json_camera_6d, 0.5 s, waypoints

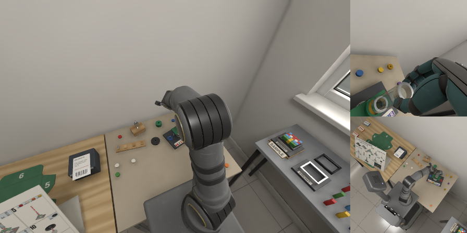R 26 -17 770, -1 65 76, 52 -65 56, 24, tips 13 20 104, 18 58 105, 3 57 105. Base. Camera 749, 0 -67 -74
{"arm": {"position": [0.026, -0.017, 0.770], "rotation": [-0.856, -0.399, 0.328, 0.517, -0.651, 0.556], "gripper": 0.024, "thumb": [0.013, 0.020, 0.104], "index": [0.018, 0.058, 0.105], "middle": [0.003, 0.057, 0.105]}, "base": [0.000, 0.000, 0.000]}

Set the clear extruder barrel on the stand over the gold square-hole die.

{"arm": {"position": [0.029, -0.016, 0.777], "rotation": [-0.855, -0.397, 0.333, 0.517, -0.609, 0.602], "gripper": 0.010, "thumb": [0.014, 0.039, 0.099], "index": [0.017, 0.046, 0.102], "middle": [0.004, 0.050, 0.103]}, "base": [0.000, 0.000, 0.000]}
